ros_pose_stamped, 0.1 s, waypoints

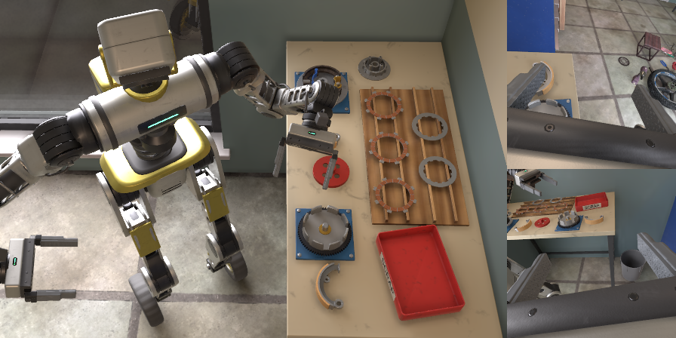R 305 -312 311, 37 89 -28, 93 -36 7, 110. L 325 239 243, 60 -67 -44, -74 -67 1, 110. Base. Camera 967 -236 1435, -50 27 -82, 50 86 -2
right_pose: {position: {x: 0.3055, y: -0.3115, z: 0.3107}, orientation: {x: -0.649, y: -0.467, z: -0.510, w: 0.317}}
right_gripper: {position: 0.1100}
left_pose: {position: {x: 0.3254, y: 0.2390, z: 0.2431}, orientation: {x: 0.778, y: -0.341, z: 0.480, w: 0.220}}
left_gripper: {position: 0.1100}
base: {forward: 0.0000, left: 0.0000, turn_left: 0.000}

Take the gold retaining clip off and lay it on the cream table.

right_pose: {position: {x: 0.3040, y: -0.3112, z: 0.3111}, orientation: {x: -0.648, y: -0.467, z: -0.511, w: 0.317}}
left_pose: {position: {x: 0.3244, y: 0.2390, z: 0.2428}, orientation: {x: 0.778, y: -0.341, z: 0.480, w: 0.219}}
base: {forward: 0.0452, left: 0.0000, turn_left: 0.003}
